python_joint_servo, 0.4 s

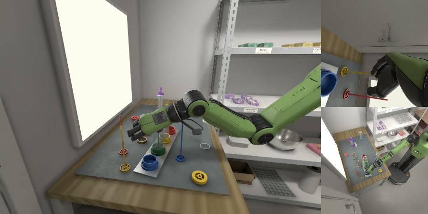R joints 30 18 90 -59 -41, 684 -360 153, 40 -66 -63, 89 44 10, 33, tips 15 23 125, 24 71 125, 6 70 125, -10 40 66. Torso joints 701. Base. Camera 729 102 412, -24 -92 -32, -97 26 0
arm.servo_j([0.524, 0.320, 1.575, -1.030, -0.719])
arm.gripper.move(0.033)
arm.move_thumb(0.015, 0.023, 0.125)
arm.move_index(0.024, 0.071, 0.125)
arm.move_middle(0.006, 0.070, 0.125)
arm.move_ring(-0.010, 0.040, 0.066)
torso.move(0.701)
base.move(0.000, 0.000, 0.000)

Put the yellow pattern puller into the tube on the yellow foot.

arm.servo_j([0.491, 0.325, 1.585, -0.830, -0.961])
arm.move_ring(-0.010, 0.040, 0.067)
